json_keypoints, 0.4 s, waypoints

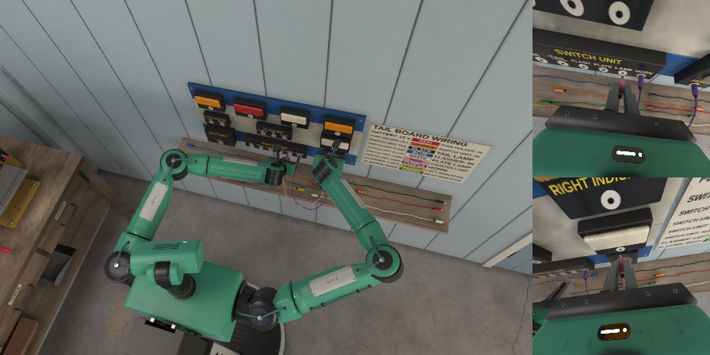R 705 -335 300, 72 0 -70, 0 -100 0, 11. L 704 -144 187, 71 0 -70, -2 -100 -1, 10. Base. Camera -94 -419 1713, 41 19 -89, 28 -96 -8
{"right": {"points": [618.7, -334.8, 384.0, 704.4, -319.2, 300.0, 704.6, -350.3, 300.2]}, "left": {"points": [617.9, -143.5, 270.8, 703.3, -159.3, 186.7, 703.9, -128.9, 187.0]}, "base": [0.0, 0.0, 0.000]}

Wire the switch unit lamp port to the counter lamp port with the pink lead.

{"right": {"points": [640.3, -336.3, 355.8, 726.4, -324.6, 272.4, 726.8, -344.6, 272.5]}, "left": {"points": [635.2, -143.5, 240.5, 722.4, -155.8, 158.4, 723.1, -135.7, 158.6]}, "base": [0.1, 0.1, 0.000]}
